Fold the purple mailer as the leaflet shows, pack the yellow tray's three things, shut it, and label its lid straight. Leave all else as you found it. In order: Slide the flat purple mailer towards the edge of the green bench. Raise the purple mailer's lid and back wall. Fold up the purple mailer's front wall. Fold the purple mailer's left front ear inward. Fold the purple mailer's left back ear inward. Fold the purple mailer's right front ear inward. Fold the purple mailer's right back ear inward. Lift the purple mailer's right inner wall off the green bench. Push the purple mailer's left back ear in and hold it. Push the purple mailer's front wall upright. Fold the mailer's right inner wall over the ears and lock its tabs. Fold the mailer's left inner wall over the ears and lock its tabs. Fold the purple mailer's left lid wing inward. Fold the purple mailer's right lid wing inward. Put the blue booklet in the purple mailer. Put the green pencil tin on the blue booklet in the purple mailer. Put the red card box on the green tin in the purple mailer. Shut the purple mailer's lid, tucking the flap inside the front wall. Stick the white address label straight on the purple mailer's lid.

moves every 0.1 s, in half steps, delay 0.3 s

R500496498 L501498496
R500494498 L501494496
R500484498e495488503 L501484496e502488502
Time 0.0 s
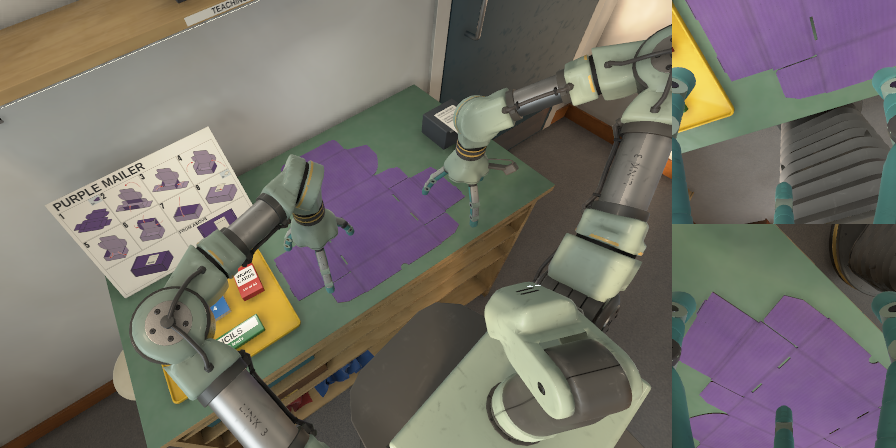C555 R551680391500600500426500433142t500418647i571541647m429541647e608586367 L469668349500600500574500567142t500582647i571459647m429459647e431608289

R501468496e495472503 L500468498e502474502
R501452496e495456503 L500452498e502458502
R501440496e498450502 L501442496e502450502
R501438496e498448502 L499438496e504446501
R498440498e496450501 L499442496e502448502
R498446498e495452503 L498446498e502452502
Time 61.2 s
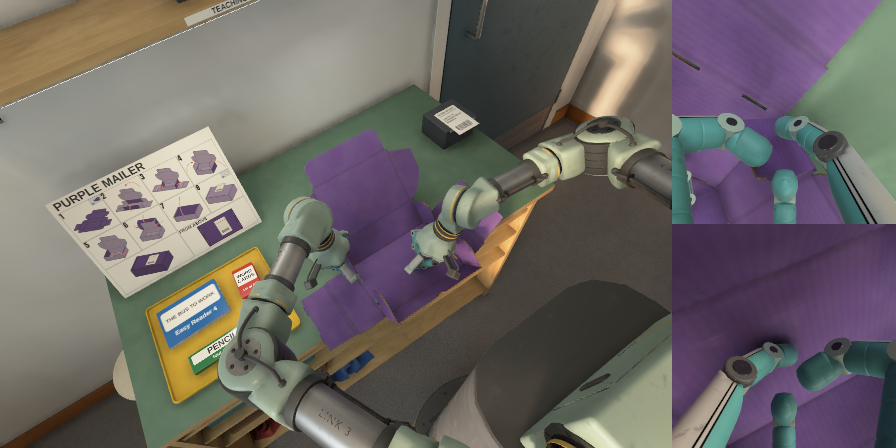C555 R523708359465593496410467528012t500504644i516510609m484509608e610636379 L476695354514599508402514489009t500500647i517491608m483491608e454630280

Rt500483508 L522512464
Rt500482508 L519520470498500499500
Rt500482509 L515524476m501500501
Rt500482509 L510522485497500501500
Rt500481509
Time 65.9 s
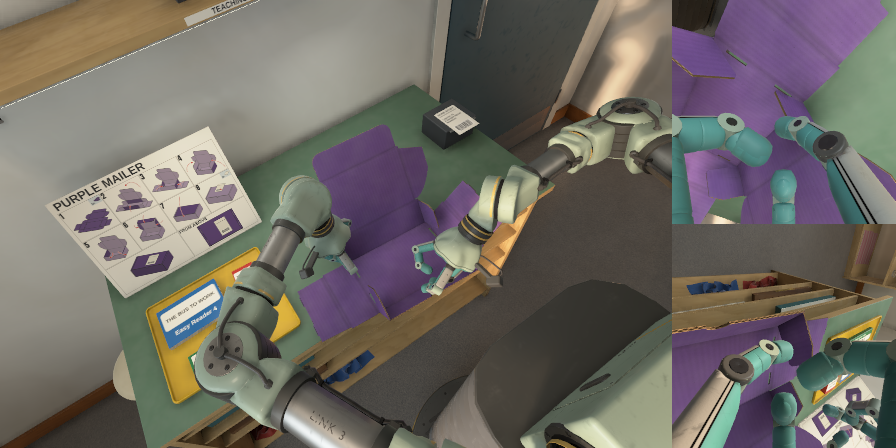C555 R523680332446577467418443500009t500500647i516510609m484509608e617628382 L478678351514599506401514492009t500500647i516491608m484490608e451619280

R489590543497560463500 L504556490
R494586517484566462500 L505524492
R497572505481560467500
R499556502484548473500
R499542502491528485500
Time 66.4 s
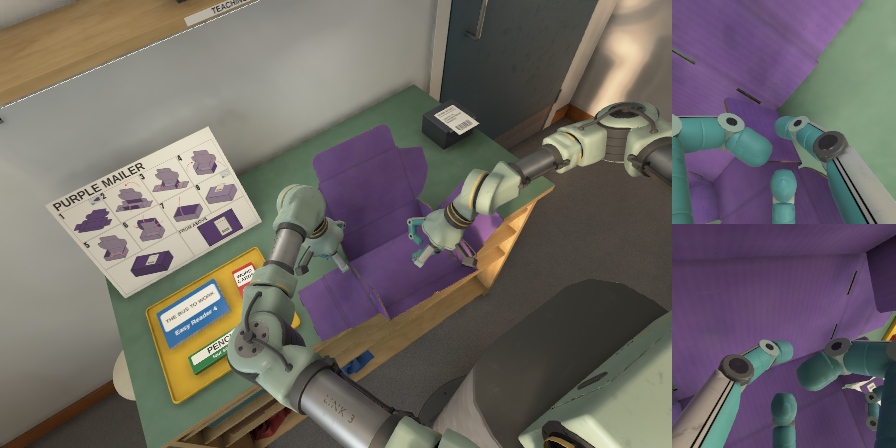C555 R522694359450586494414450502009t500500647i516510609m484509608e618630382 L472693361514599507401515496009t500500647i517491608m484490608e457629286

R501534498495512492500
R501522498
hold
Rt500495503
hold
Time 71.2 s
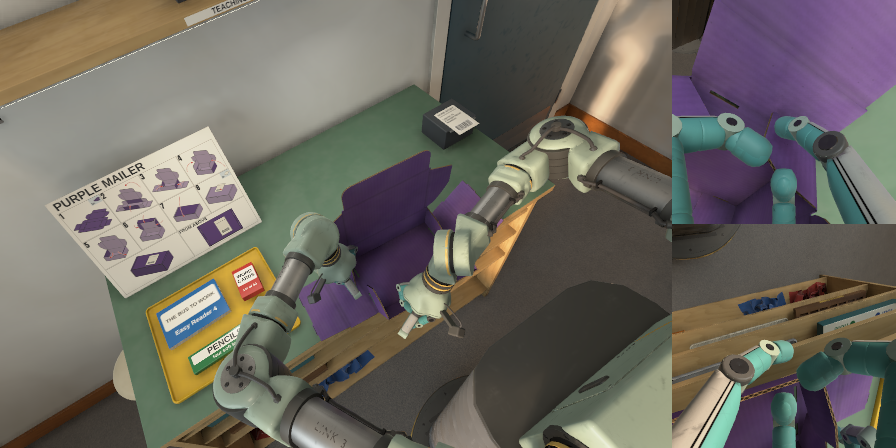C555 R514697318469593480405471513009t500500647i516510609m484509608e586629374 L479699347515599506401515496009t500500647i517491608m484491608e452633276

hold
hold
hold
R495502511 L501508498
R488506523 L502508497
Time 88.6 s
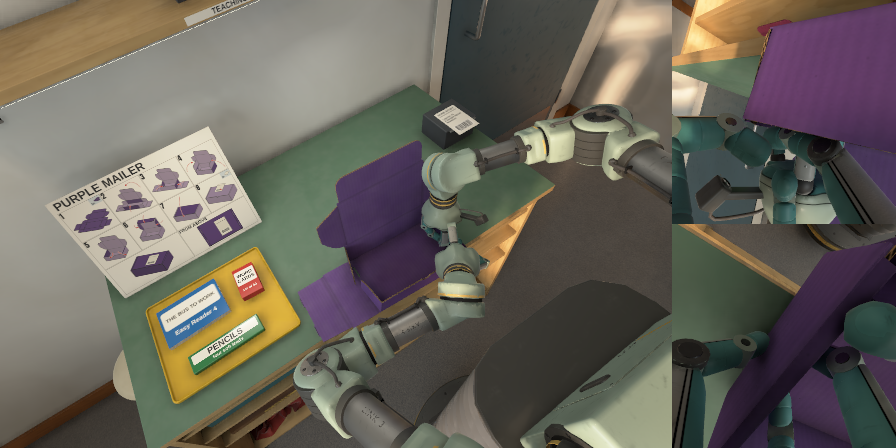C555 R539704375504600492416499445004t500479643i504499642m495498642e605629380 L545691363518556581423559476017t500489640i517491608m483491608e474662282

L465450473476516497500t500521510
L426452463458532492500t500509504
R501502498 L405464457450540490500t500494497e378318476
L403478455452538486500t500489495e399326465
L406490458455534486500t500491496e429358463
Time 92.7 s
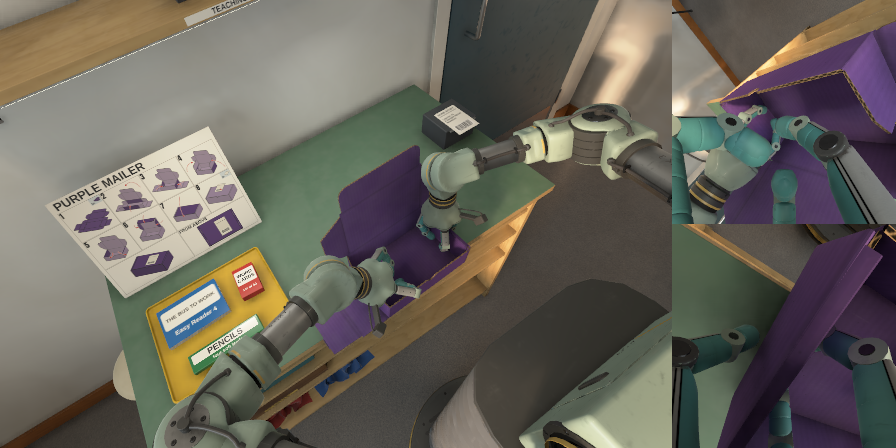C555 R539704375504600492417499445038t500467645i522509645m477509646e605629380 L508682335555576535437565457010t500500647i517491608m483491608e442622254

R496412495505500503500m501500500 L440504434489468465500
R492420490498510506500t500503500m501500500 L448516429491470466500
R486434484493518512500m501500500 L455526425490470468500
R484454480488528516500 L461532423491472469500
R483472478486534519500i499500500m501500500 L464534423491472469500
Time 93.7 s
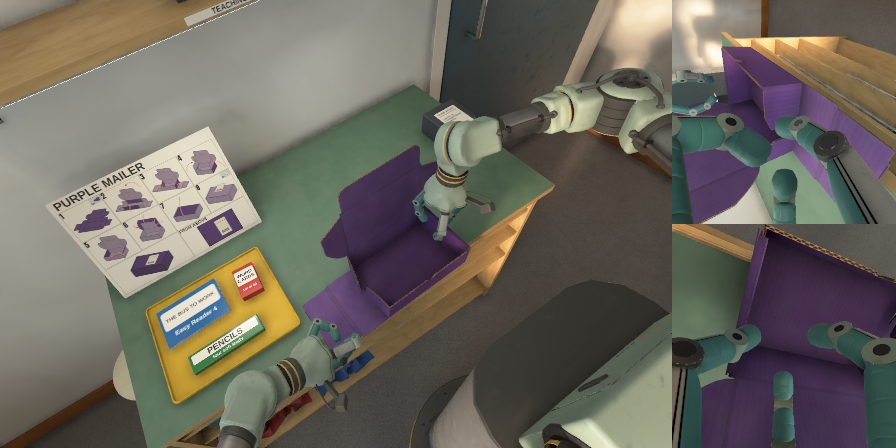C555 R534680371490599494409488460045t500470646i527515646m473515646e610614384 L483686308567551555500573432010t500500647i517491608m483491608e444625210

R487494483488526516500 L489510472496490491500e518526471
R489494484489524514500
R493496489491518511500
L503498499
hold
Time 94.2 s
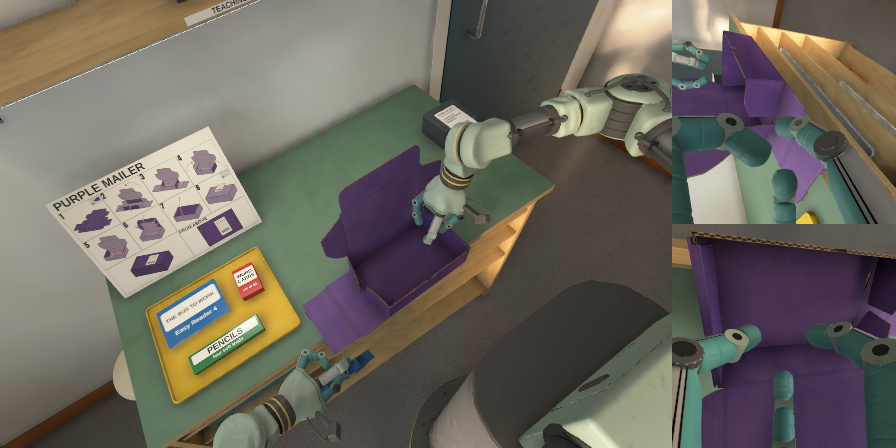C555 R529678366474596488405472486044t500470646i526515646m474515646e615618384 L477691297565543562522568430010t500500647i517491608m483491608e448628200

hold
hold
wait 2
R506498499
L504496498
hold
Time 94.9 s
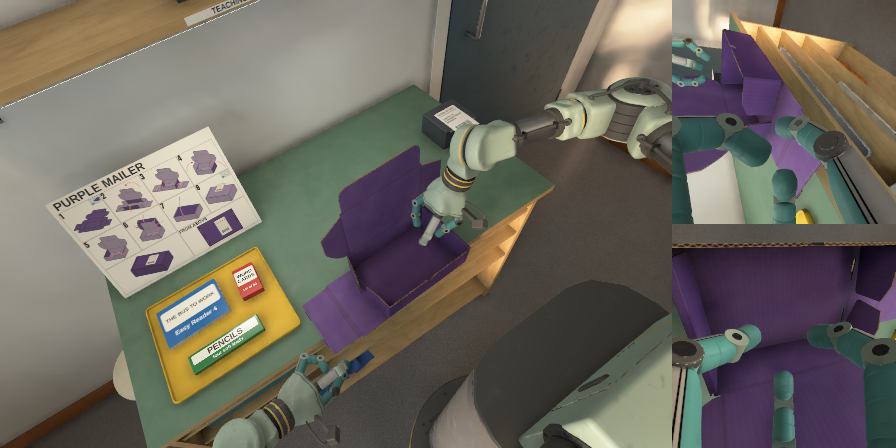C555 R528678365468594486406467495044t500470646i526515646m474515646e617619384 L477691296565543562523568430010t500500647i517491608m483491608e449629200

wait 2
Lt500501500i500500501m500499501
Lt500519506i507496515m493496515
Lt500558506i532481533m468481533
Lt500584493i563463526m437463526
Lt500585474i570460503m430460503
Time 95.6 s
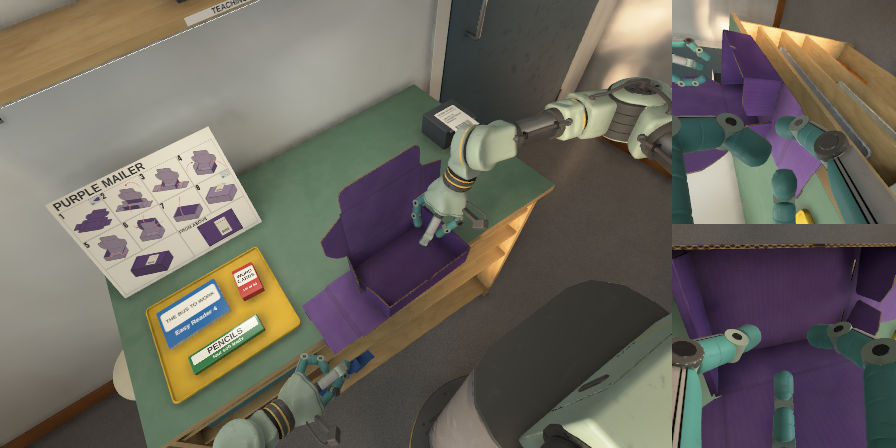C555 R528678365468594486406467495044t500470646i526515646m474515646e617619384 L477691296565543562523568430011t500502647i517490609m483490609e449628200

Li549472488m451472488
Lt500525482m477487487
Li507496494
hold
R501498498t500505500i496498500m504498500 L504498500t500495505i496502503m504503503
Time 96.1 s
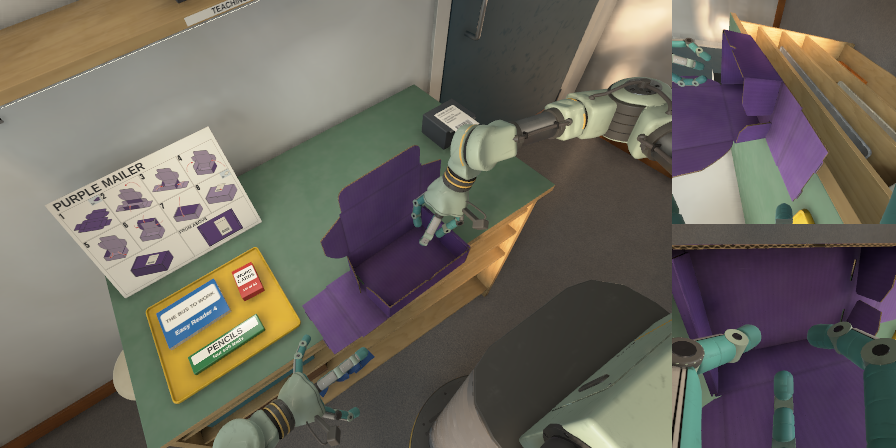C555 R528678365468594486406467495044t500470646i526515646m474515646e617619384 L477691296565543562523568430142t500605631i592447632m408447632e449628200

R497502498t500512500i490495500m510495500 L507506497504500505500t500487511i488506509m511507508
R490508496t500512500i490495500m510495500 L510516495508502510500t500488510i489506508
R482516495500498500500t500512500i490494500m510494500 L514526490514504516500t500487510i490506507m510505507e511524490
R478522493t500505500i490494500m510494500 L516534489516504520500t500488508i492505506m509505507e515532488
R477528495t500505500i496497500m504497500 L520538487518504523500t500488507i489507508m511506508e518532483
R483530497t500504500i496497500m505497500 L520538487520504524500t500490505i490506507m511506508e518530483
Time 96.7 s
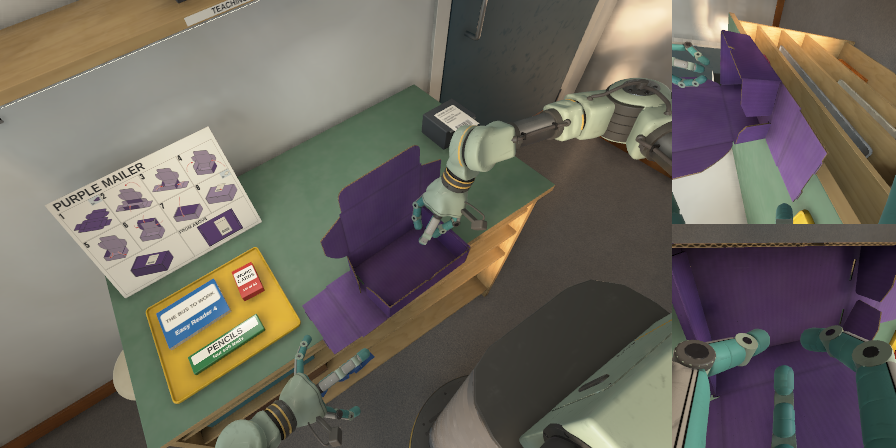C555 R528678365468594486406467495031t500478647i521512646m479512647e616620384 L478692296565543563522569431142t500600635i588449635m412449634e449629199

R489534498t500505498i495497497m505497497 L520538487520504524500t500492503i490506505m511506505e521534482
R496536500t500512494i485491491m515492491 L517540487518504523500t500494501i490506502m511506503e524540480
R499538502502500501500t500503499i495498498m505497498 L519540488518504523500t500496500i491505501m510506501e529544480
R499538502t500507497i492495495m509495495 L518538486520504524500t500496500i489506500m510506500e533546478
R500538500t500500501i500500501m501500500 L518538486520504524500t500495500i490506500m510506500e537548476
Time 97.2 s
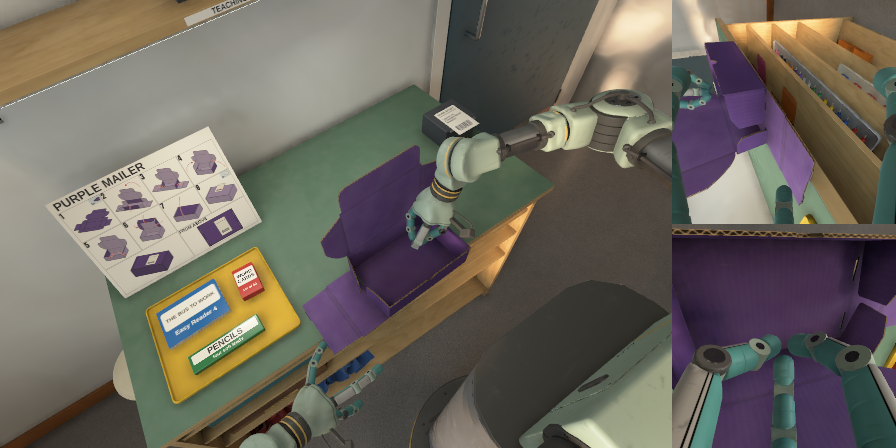C555 R523685364469594486406467494006t500489646i510506646m490505646e611624382 L481701293559544567506581441142t500581646i572459646m428458646e453635195

R500538500t500497501i503502502m497502502 L518540486518504523500t500490500i490506500m510506500e542554474
R502538501t500497501 L516542489517504525500t500491500i490506500m510506500e547558478
R502536501t500498501 L513544494518504523500t500491500i490506500m510506500e545556485
R502538504 L502542508514502518500t500492500i490506500m510506500e536556503
R501536503 L493538522509502513500t500492500i490506500m510506500
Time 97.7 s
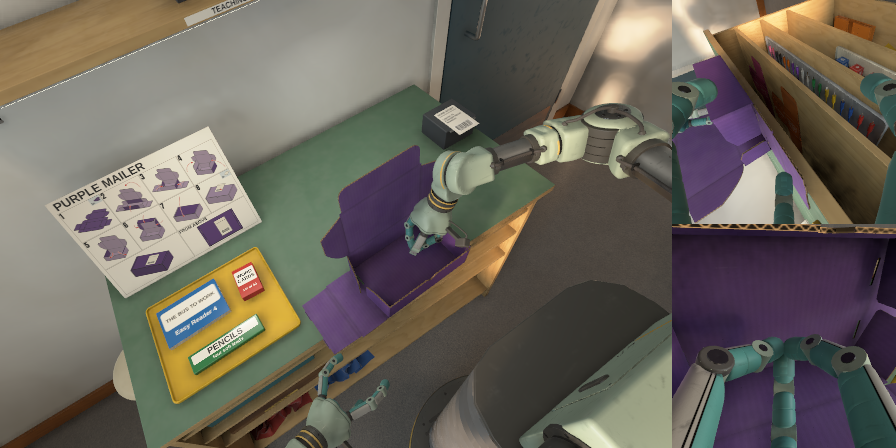C555 R522694364468594486406467494001t500491646i508504645m493504645e610630381 L485710291554544572488588454117t500571647i556468647m444468647e460645190

R502532501 L480528535t500491500i496502500m504502500
R502526501 L474518541t500491500i496502500m504502500
R503524499 L470506545t500490500i497501500m503502500
R503524499 L471500546t500491500
R503516499 L476496539t500497500i492505499m508505499
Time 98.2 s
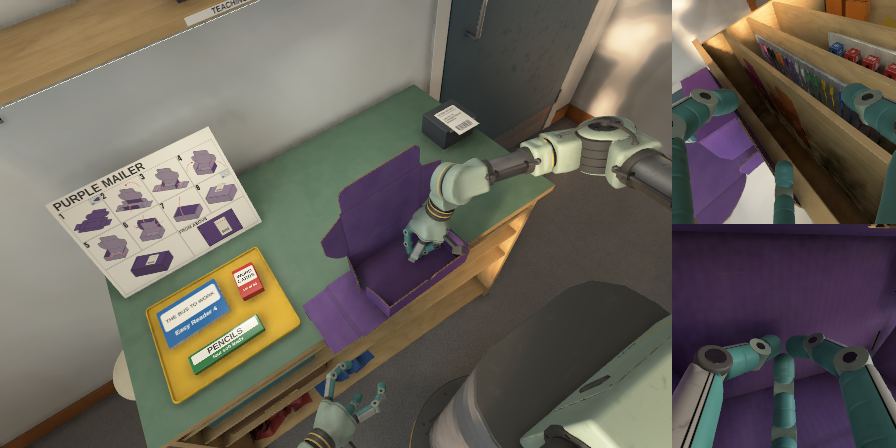C555 R522703365468594486406467494005t500489647i509505646m491505646e610636379 L484720293550544575476590463086t500557647i542476647m458476647e467657190

L481496530t500486497i479513494m521512494
Rt500495502 L489496517t500494499i494503499m505503499
R501508498t500494503 Lt500501500i507496501m493496501
Rt500493503 Lt500506501
Rt500493504
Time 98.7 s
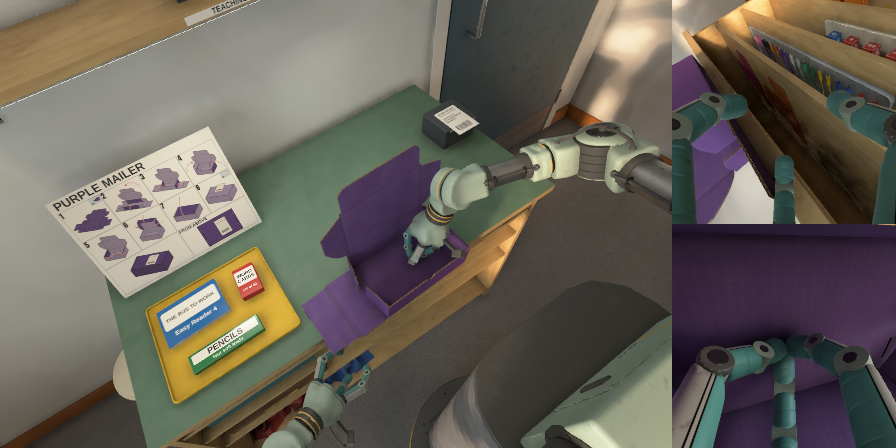C555 R522706365468594486406467494003t500493644i509505646m491505646e610638378 L478721302550544575476590463062t500545646i532482645m468482645e465661199

Rt500492505
Rt500491505
Rt500490505 Lm499499500
Rt500489505 L499498502
hold
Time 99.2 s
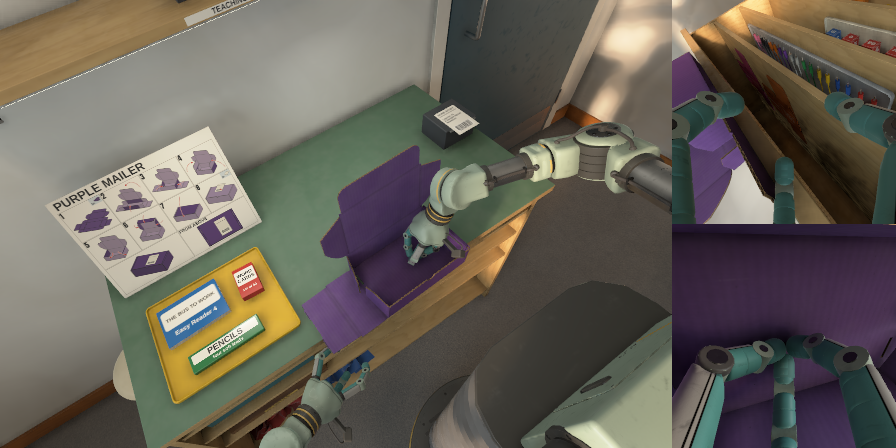C555 R522706365468594487406467494003t500493645i509505646m491505646e610638378 L477721303550544575476590463073t500545646i538478646m462478646e465661200

Rt500488505
Rt500488506
Rt500487506
Rt500487506
Rt500486506
L500482500
Rt500485506 L498458499500502500500
L499430502500506500500
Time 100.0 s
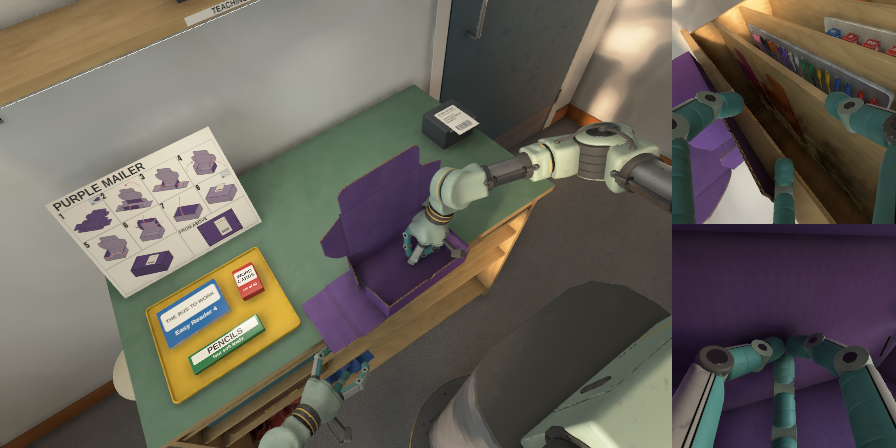C555 R521706365468594487406467494004t500492645i509505646m491505646e609638378 L477721303550544575476590463073t500545646i539478646m461478646e465661200

Rt500485506 L504410505499510502500e458438495
Rt500484506 L511408509499512502500e457436501
L515418510498512503500
Rt500484506 L519434512499514502500
Rt500484506 L520442513501516506500
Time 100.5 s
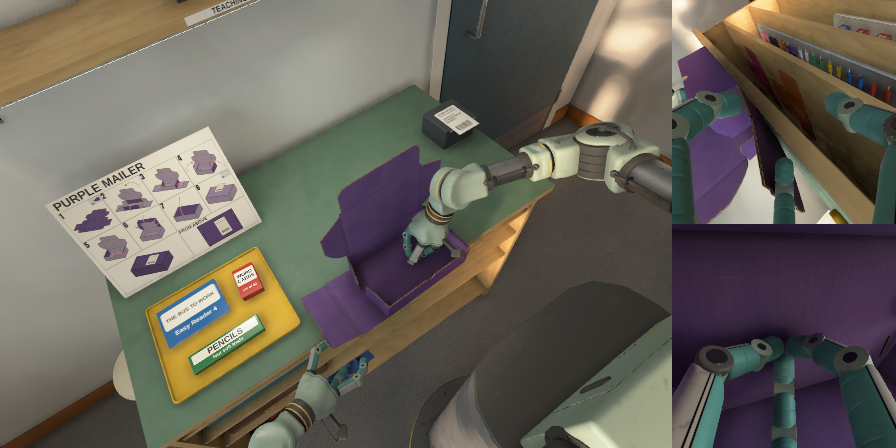C555 R521706365468594487406467493004t500491646i509505646m491505646e609638378 L477711304552544573475590464073t500545646i539478646m461478646e461655198

Rt500484506 L518458513502514504500
Rt500483506 L512476507502510504500m500498500
hold
Lm501497500
Rt500484506
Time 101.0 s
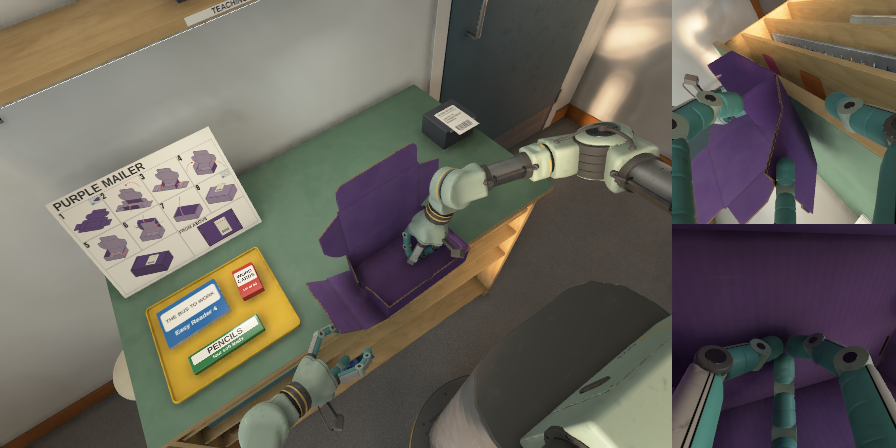C555 R521706365468594487406467493005t500490646i509505646m491505646e609638378 L480696306558546567468589466073t500545646i539478646m461479646e455646200

Lm501497501
Lm501497501
L503494502500504500500
L506484509504514505500
L510474518508526510500
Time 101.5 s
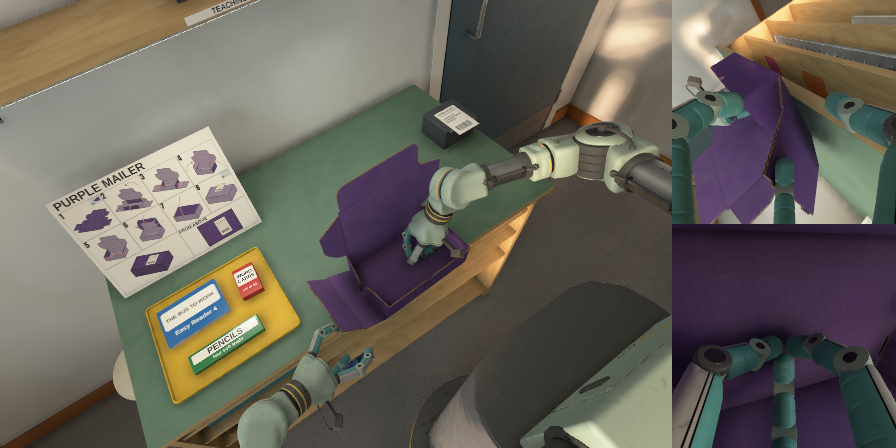C555 R521706365468594487406467493005t500490646i509505646m491505646e609638378 L480696306559546567468589467074t500545646i539478646m461478647e454646201

Rt500485506 L511468531512536510500
L507470545515542510500m501498500
L498474563516546508500
L492478580518544505500
L493480595516528493500
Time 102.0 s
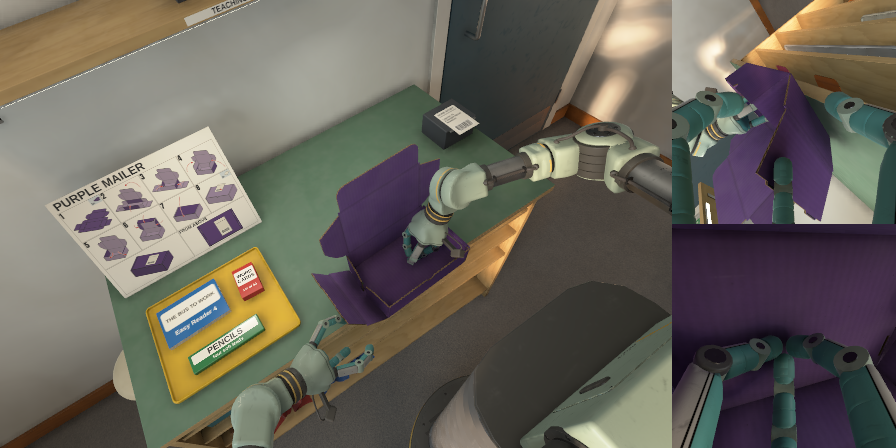C555 R521706365468594487406467493005t500490646i509505646m491505646e609638378 L482692309567546559459589477073t500545646i539478646m462477647e453647206

L498482600508508479500m498499499
L510482596498488466500
Rt500485506 L519484583488478462500m497500500
L522486559484480473500
L523488538483484489500m497500500
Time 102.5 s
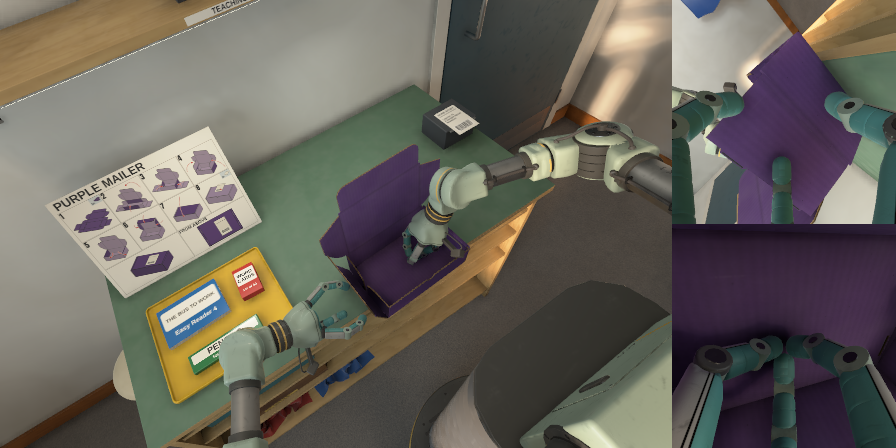C555 R521706365468594486406467493005t500490646i509505646m491505646e609638378 L481688328580536548461592496073t500545646i539478646m463476646e453657231

L525488525486492503500m497500500
L530490519488496511500e488480511
L532490520487498520500m499500500
L532494520484500525500m501501500
L532498520478500531500
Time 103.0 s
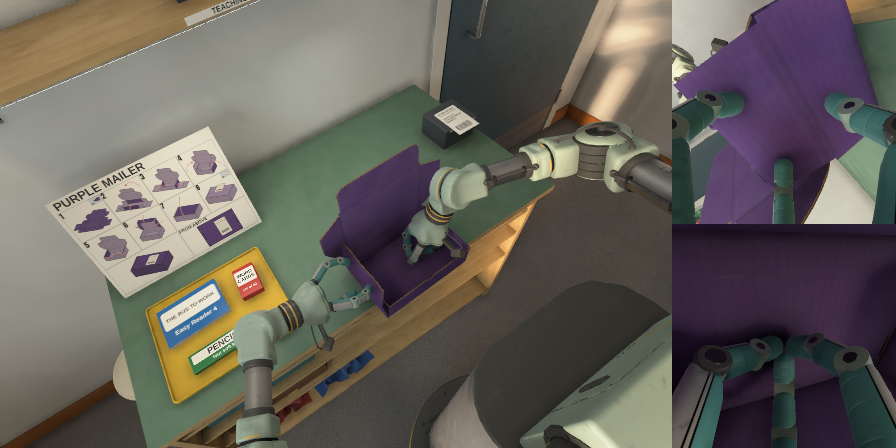C555 R521706365468594487406467493005t500490646i509505646m491505646e609638378 L485685339579531554475595483074t500545646i539478646m460477646e455660239

L530502519476500534500
L530506519472500541500i500499501
L529510518470500545500
L525514516468500546500i500498501
Rt500486505 L522516514468500546500
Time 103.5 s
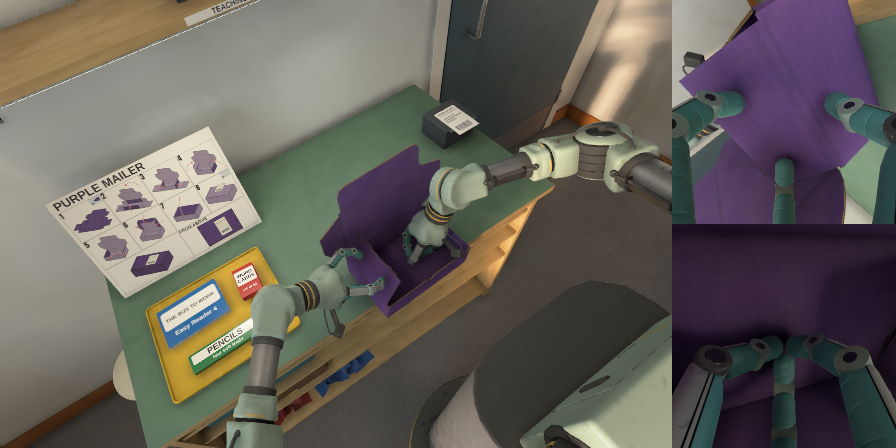C555 R521706365468594487406467493005t500490646i509505646m491505646e609638378 L491685343569554547455584469074t500545646i539478646m461478646e451653244

L520518513467500548500
L521518511466500550500
Rt500486506 L520522510466498550500
L518524509465500551500m501500501
L514524509465500551500
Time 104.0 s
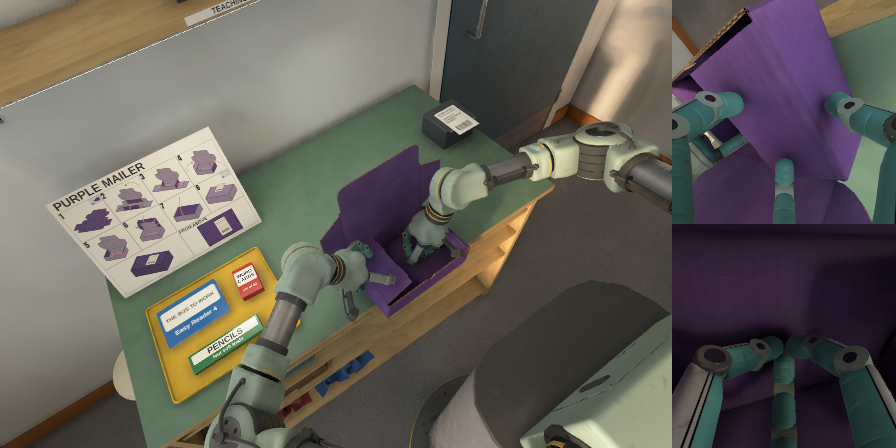C555 R521706365468594487406467493005t500490646i509505646m491505646e609638378 L495689346548581533433558454074t500545646i539477647m461478646e449642259

L512520507469500546500i500501500m501500501
Rt500485506 L507512504479500529500
hold
hold
Lm499500500
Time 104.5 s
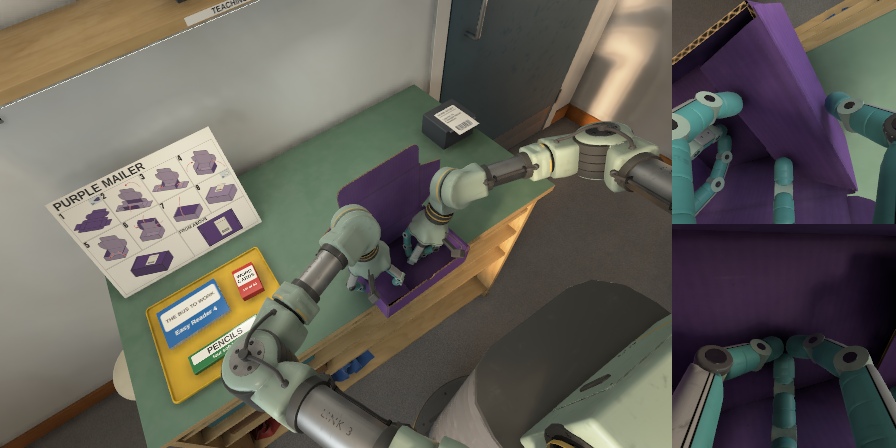C555 R521706365468594486406466493004t500491646i509505646m491505646e609638378 L498694347511599508418513444074t500545646i539477647m462477647e455632281

hold
L499504497499500502500t500495500i496503500m504503500
L498512496t500488500i490507500m510507500
L496522495498500503500t500488500
L493530493495500504500t500501500i490507500m510507500
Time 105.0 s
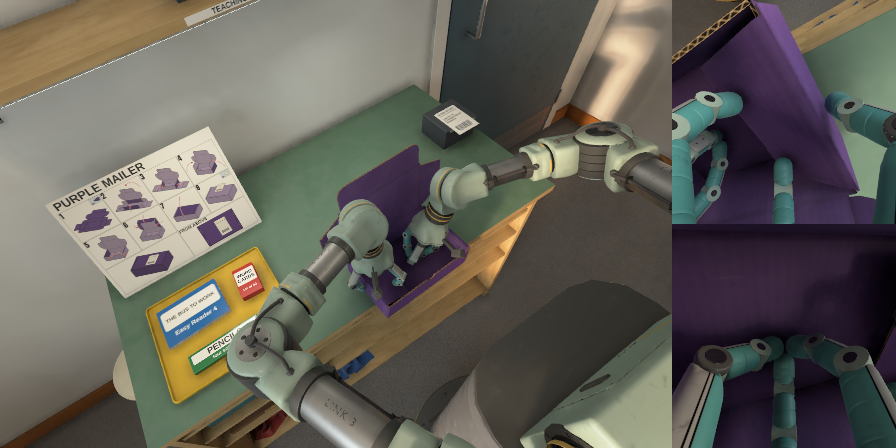C555 R521706365468594486406466493004t500491646i509505646m491505646e609638378 L498695347507600505418509444074t500545646i539477647m461477647e457630285

L491532492494500506500i489507500m511507500
Rt500484506 L489532491494500506500i489507500m511507500
L488530490496500507500i488507499m511507499
L488524490497500505500i488508499m512508499
R504510498 L489518491497500505500i489508499m511508499
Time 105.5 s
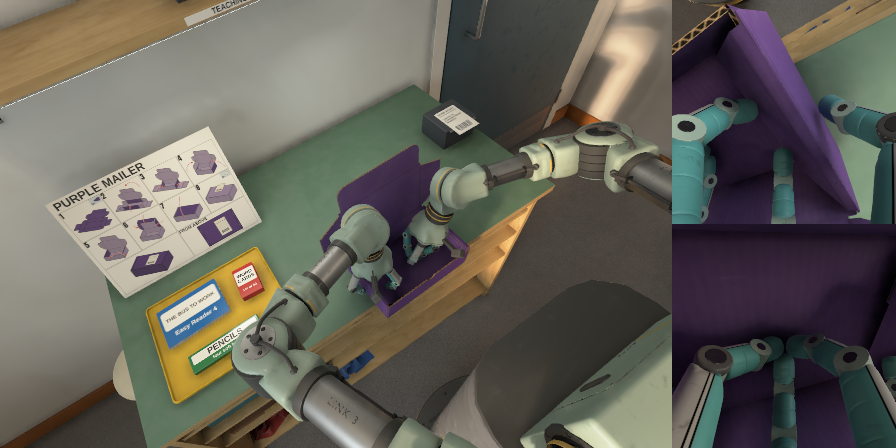C555 R521706365468594486406466493004t500491646i509505646m491505646e609638378 L496700346504600503417505444052t500541647i526484647m474484647e457632285

R504504498 L488512493t500484496i484512490m517512490
R504496498 Lt500469490i470521476m530521476
R504490500 Lt500462483i464525464m536525464
R504486500 L493500493t500471486i471521472m528521472
R504490498 Lt500473487i472519474m527519475
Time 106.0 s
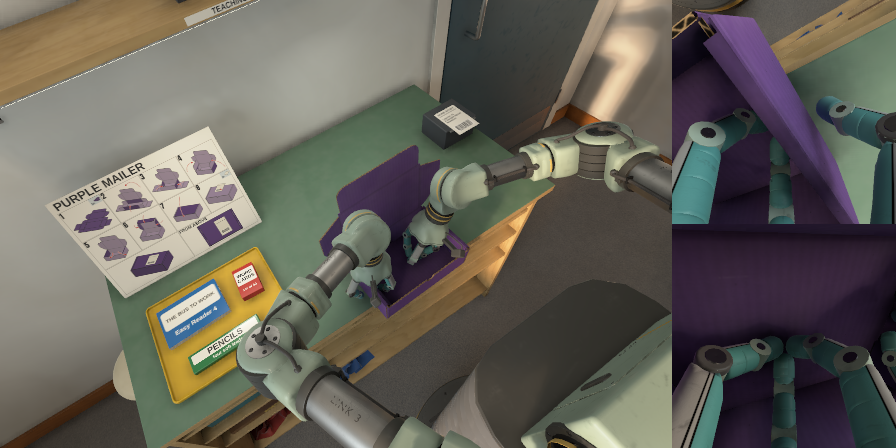C555 R521706365467594486406466494005t500490646i509505646m491505646e609638378 L494704345501600500417501444024t500532645i510490645m490490645e458634285

Rt500494502 Li472514476m527514477
Rt500498501 Lt500479489i471514475m528514476
Rt500501500
Rt500503500 Lt500477488i470514473m529514474
Rt500504499 Lt500477487i469514472
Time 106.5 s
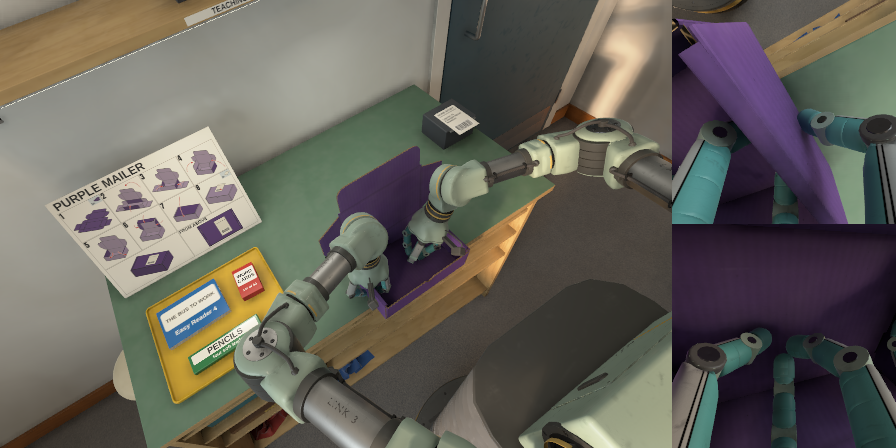C555 R521704365468594486406467494012t500479650i509505646m491505646e609636379 L493705344500600500417500444004t500520642i505500641m496500640e458635284

Rt500505498
R499498497t500506497 Lt500476486i469515471m530515472
hold
Rt500503498
R499496497
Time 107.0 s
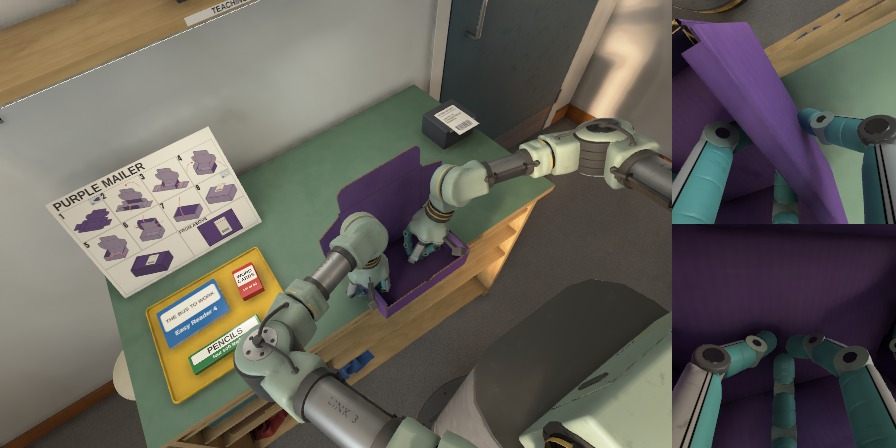C555 R522704365468594486406467494008t500485649i509505646m491505646e610637379 L493705345500600500417500444003t500520643i505500642m496500641e458635284

hold
hold
hold
R501498498 B503503500
B510512500
Li468515470 B520524500
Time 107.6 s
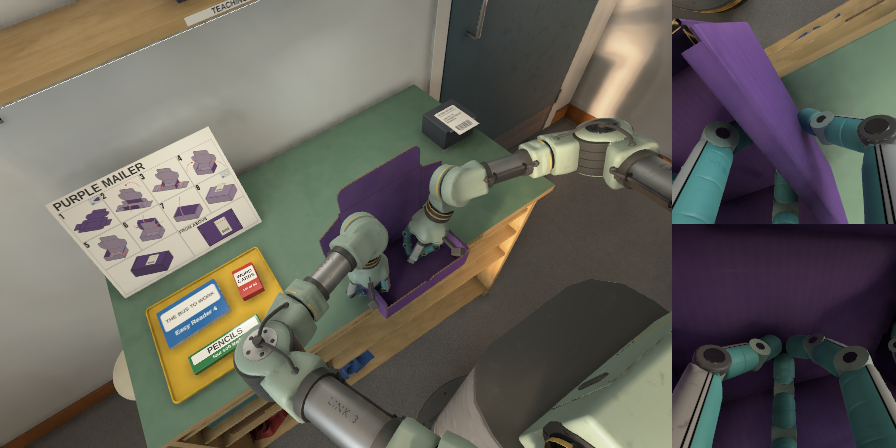C555 R521704365468594486406467494006t500489646i509505646m491505646e609636379 L493705345501600500417501444003t500520643i505500642m496500641e458635284

B530535500
B536542501
B539546501
B537545501
Lm530515471 B533539501
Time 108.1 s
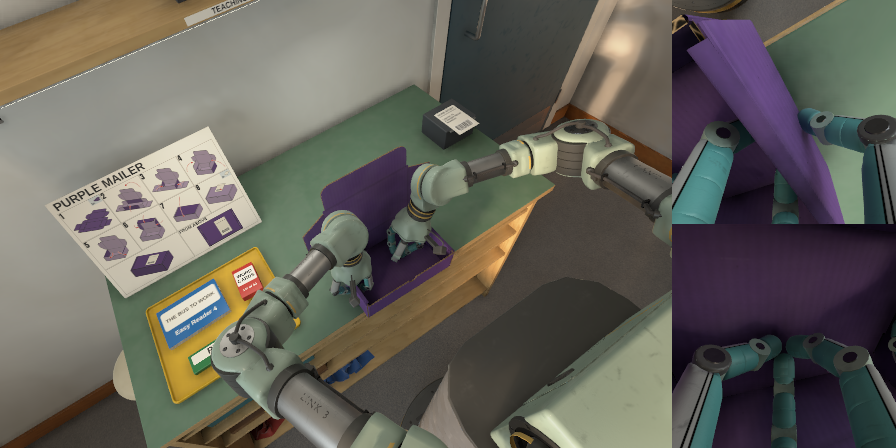C555 R508704367468594486406467494006t500489646i509505646m491505646e597637380 L480704347500600500417500444003t500520643i505501642m496500641e447635286

B526530501
B517519500
B507508500
hold
hold
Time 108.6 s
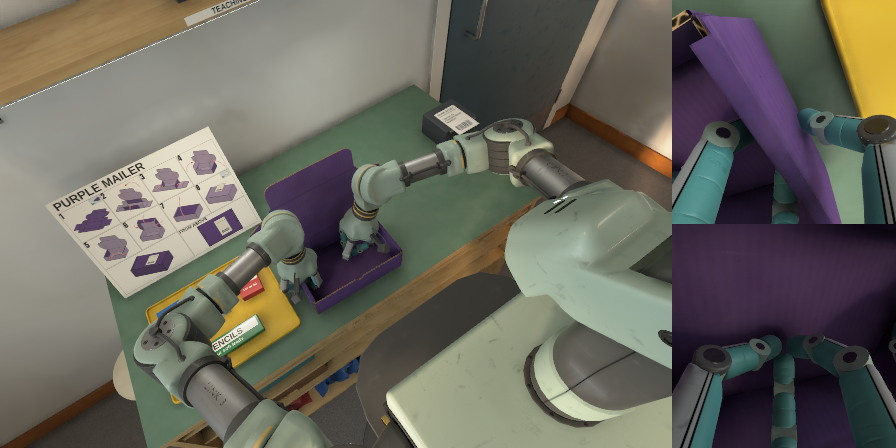C555 R481704370469594486406468493006t500489646i509505646m491505646e570636385 L453705350501600500418501443003t500520643i505500642m496500641e419634289

hold
hold
hold
hold
hold
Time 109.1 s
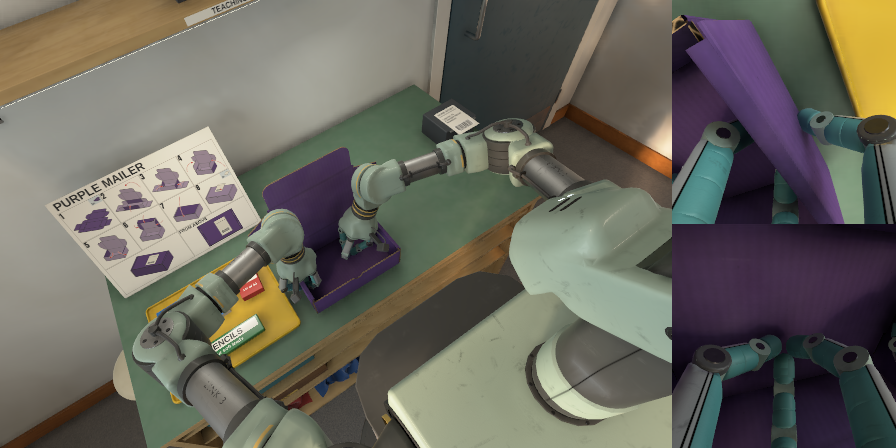C555 R480704371468594486406467493006t500489646i509505646m491505646e568636385 L452705350500600500418500443003t500520643i505500642m496500641e416635290

hold
hold
hold
hold
R505506492500508500500 Lt500482491i476512480m523512481
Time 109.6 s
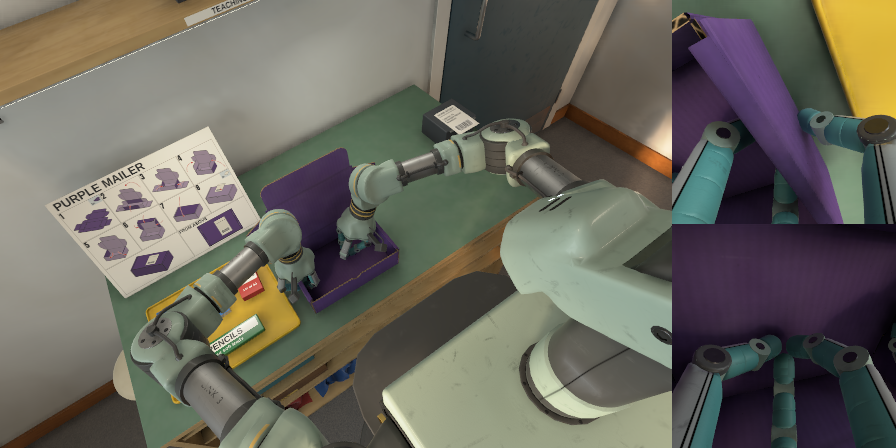C555 R479704371468594486406467493006t500489646i509505646m491505646e567637385 L451705350500600500418500443003t500520643i505500642m496500641e416635290

R508514484500514500500 Lt500495498i492504496m507504496
R510520485 L501496498t500501500i501500500m499500500
R505516492 L501490498t500502500i501499500m499499500
R502512497500502500500 L499470497500502500500t500502499i502498499m498498499
Rt500496503 L500442500500506500500t500503500i504497500m496497500
Rt500495503m501499500 L503408502500510500500t500511501i515489502m484490502
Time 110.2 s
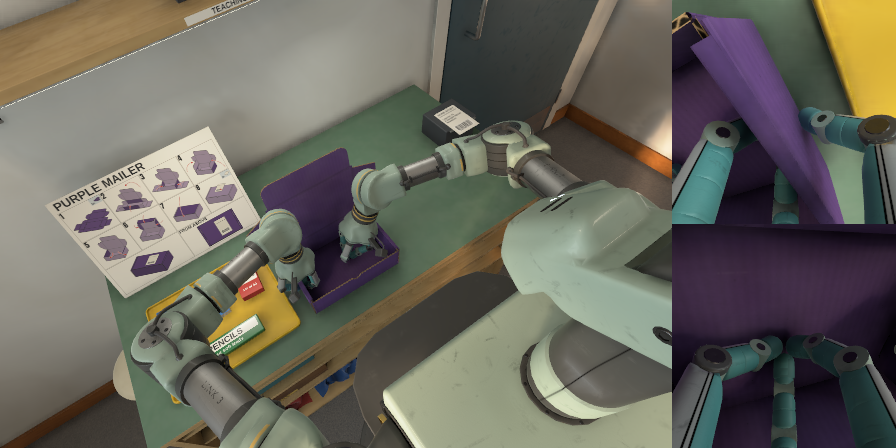C555 R480706369467594488406467499005t500491645i509505646m491505646e568638385 L452705350500600500418500443006t500522644i506500643m495500642e416634290

Rt500499501i495497498m505497498 L508394505500510500500t500513503i516488503m483489504
Rt500502499i491495495m509494495 L519422512500508500500t500508503i513490503m486490504
Rt500503499i491495495m509494495 L528466515t500501502i507494502
Rt500501500i494496496m506496496 L526500512t500496501m496497501
Ri495497497m504497497 L513510506t500495500
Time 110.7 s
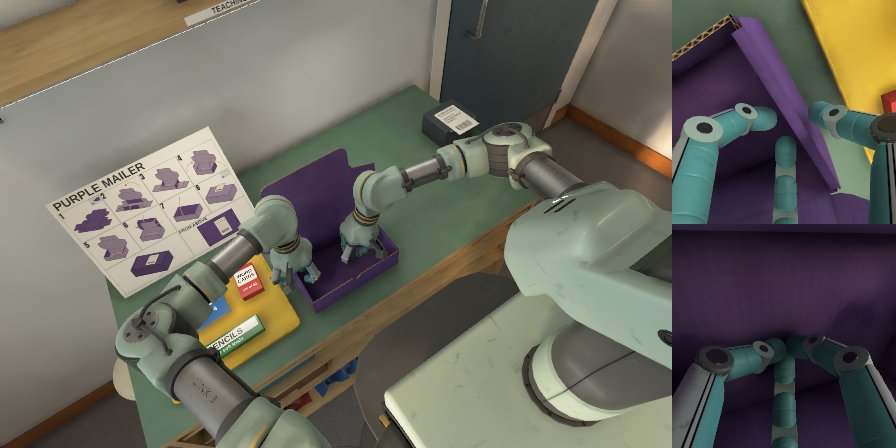C555 R481706369467594489406467500002t500493644i509505646m492505646e569638385 L452691351500600500415500447033t500533645i519491645m482491644e414625291

Rt500499501i496497498m504497498 L503512499t500496500i501499500
Rm503497498 L499512497
L498514496
L499518497
Ri496498498 L499518497
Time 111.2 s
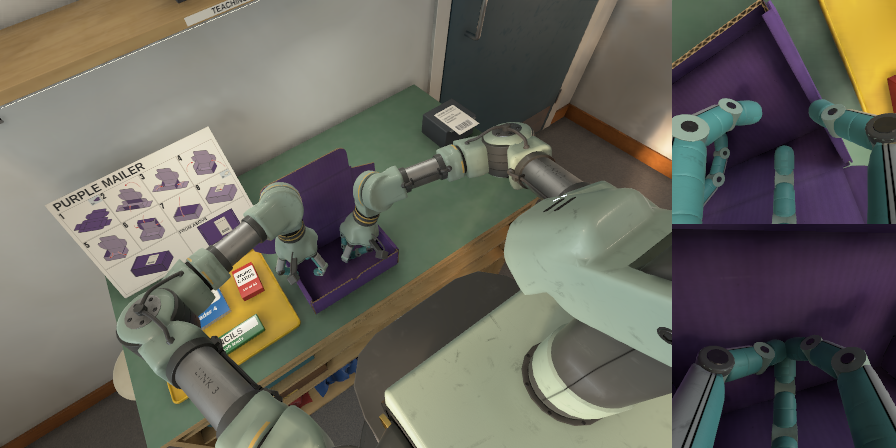C555 R480707369467594488406467499000t500494643i507504645m494505645e568638384 L456688353500600500414500449044t500531647i525485647m474486647e416623295

Ri497498498
Rt500498501
Lt500502502
hold
Rt500500501i495497498m504497498 L501512498t500499502i497502500m504502500
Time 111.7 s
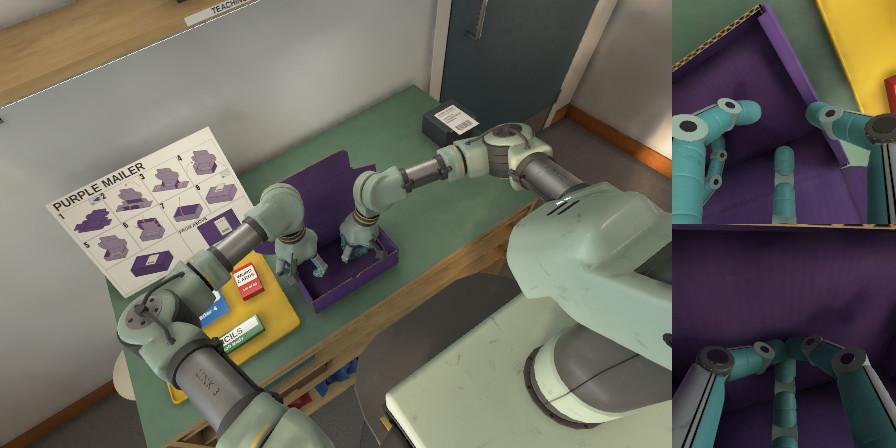C555 R480707369467594489406467499000t500494643i507505645m493505645e568639384 L455689353499600500414499448043t500529645i526485646m474485647e417623295

Ri494496497m505496497 L499488497503502495500t500491501i490506500m511506500
Rt500501500 L492462495506504490500t500490501i490506500
L467446489521510475500t500488500i489506500m511506500
Rt500499501i496497498m504497498 L437442479533518459500t500493500i495503500m505503500
Ri497498498m503497498 L415456470544522450500t500491496i488507494m512507494
R500506496t500498501 L409466468546524446500t500497500i497502500m503502500
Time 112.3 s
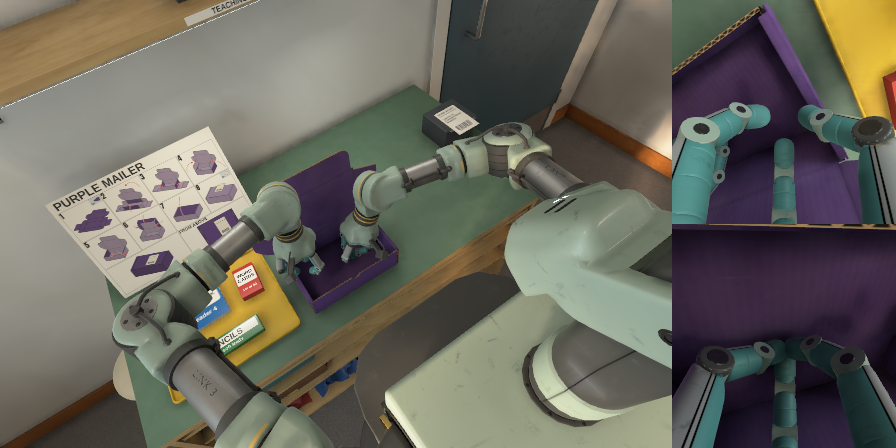C555 R480707369467594488406467500000t500494643i507504645m494505645e568639384 L455687353500600500414500449027t500522647i519489647m482490647e416622294

Rm502498499 L408472470548524447500t500494498i492505496m509505496
L410474474548526447500t500484491i481511486m519511486
Rt500500501i495497498m504497498 L409476483549526448500t500499500i499500500m501500500
Rt500501500i494496496m506496496 L411476495550526451500t500498499i496501499m504502498
Ri493496496 L421480523545524462500t500503503i503497504m496497504
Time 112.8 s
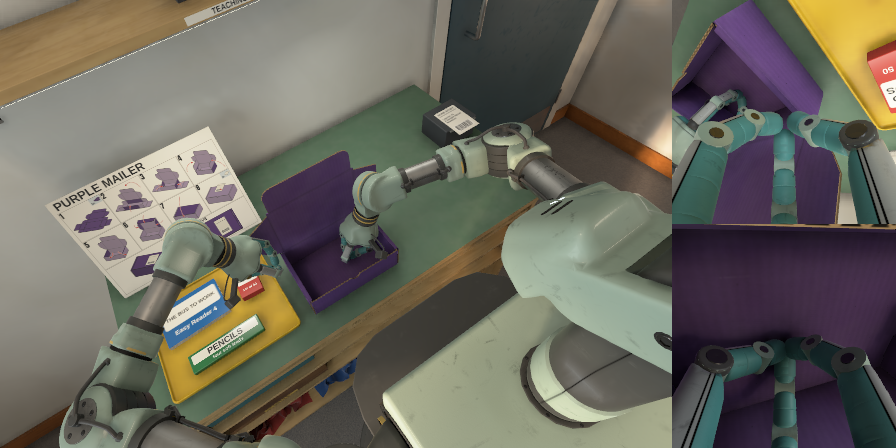C555 R480707369467594489406467499000t500494643i507505645m494505645e569639384 L439677348537589526416544469005t500512645i509495645m492495645e403630264

Ri494496497m505496497 L434482548540522474500t500501501i501499501m500499501
Ri495497497 L452486569537520483500t500501502i502498502m497498502
L495488579532516487500
Rt500500501 L538492578524512492500
L557494536517504499500
